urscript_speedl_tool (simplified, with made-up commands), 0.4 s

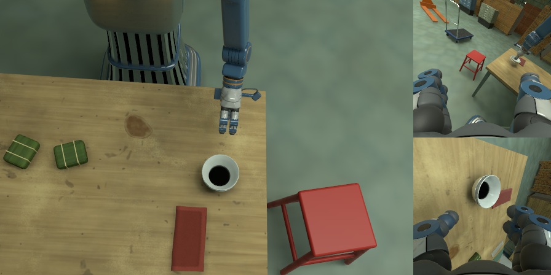R 134 1146 504, -6 75 -66, -7 -66 -75, 72, tips 0 -48 116, 16 46 118, -15 46 117. L 194 1003 1125, 45 33 -83, -73 -39 -55, 115, tips 0 72 116, 15 -71 117, -15 -71 117. Camera 1325, 6 93 36, 100 -6 0

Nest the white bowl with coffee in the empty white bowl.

right: speedl(in_tool([0.000, 0.004, -0.030, 0.00, 0.00, 0.00]), a=5)
right: rq_move(93)
right: set_thumb([0.000, 0.000, 0.000])
right: set_index([0.000, 0.000, 0.000])
right: set_middle([0.000, 0.000, 0.000])
left: speedl(in_tool([0.000, 0.000, 0.000, 0.00, 0.00, 0.00]), a=5)
left: rq_move(0)
left: set_thumb([0.000, 0.000, 0.000])
left: set_index([0.000, 0.000, 0.000])
left: set_middle([0.000, 0.000, 0.000])
